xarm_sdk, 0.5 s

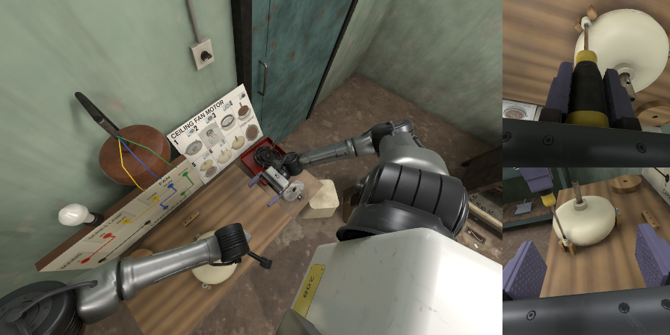R 277 -254 1002, 26 96 -9, 97 -26 0, 92. L 250 -55 1016, 0 0 -100, 11 99 0, 29. Base. Camera 193 -52 1674, 23 -37 -90, -85 -53 0
right.set_servo_cartesian([277.1, -254.3, 1001.7, -179.5, -84.8, 74.3])
right.set_gripper_position(834)
left.set_servo_cartesian([250.4, -55.4, 1015.7, 179.8, 0.0, 173.5])
left.set_gripper_position(261)
base.move(0.0, 0.0, 0.0)

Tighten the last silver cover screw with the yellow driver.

right.set_servo_cartesian([277.1, -254.2, 1001.8, -179.5, -84.8, 74.3])
left.set_servo_cartesian([251.7, -53.6, 1052.9, 179.8, 0.0, 184.9])
left.set_gripper_position(0)
